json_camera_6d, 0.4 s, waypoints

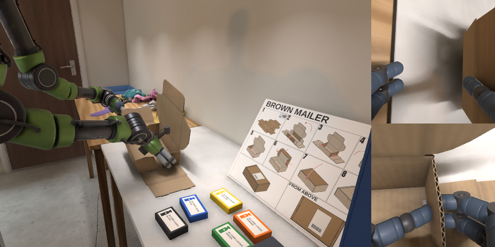R -54 147 859, 58 67 46, 39 26 -88, 0, tips 0 -7 127, 12 7 129, -12 5 130. L -256 5 1107, 63 77 -6, 32 -33 -89, 72, tips 0 45 146, 12 -44 146, -12 -44 147. Base. Camera 1222, -1 -95 -32
{"right": {"position": [-0.054, 0.147, 0.859], "rotation": [0.713, -0.691, 0.116, 0.394, 0.259, -0.882], "gripper": 0.000, "thumb": [0.000, -0.007, 0.127], "index": [0.012, 0.007, 0.129], "middle": [-0.012, 0.005, 0.130]}, "left": {"position": [-0.256, 0.005, 1.107], "rotation": [0.708, -0.544, 0.450, 0.317, -0.325, -0.891], "gripper": 0.072, "thumb": [0.000, 0.045, 0.146], "index": [0.012, -0.044, 0.146], "middle": [-0.012, -0.044, 0.147]}, "base": [0.000, 0.000, 0.000]}

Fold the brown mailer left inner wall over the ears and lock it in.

{"right": {"position": [-0.056, 0.150, 0.861], "rotation": [0.699, -0.698, 0.154, 0.387, 0.188, -0.903], "gripper": 0.000, "thumb": [0.000, 0.004, 0.121], "index": [0.012, -0.008, 0.120], "middle": [-0.012, -0.008, 0.121]}, "left": {"position": [-0.251, 0.006, 1.049], "rotation": [0.510, -0.066, 0.858, 0.725, -0.504, -0.469], "gripper": 0.072, "thumb": [0.000, 0.045, 0.145], "index": [0.012, -0.044, 0.147], "middle": [-0.012, -0.044, 0.147]}, "base": [0.000, 0.000, 0.000]}
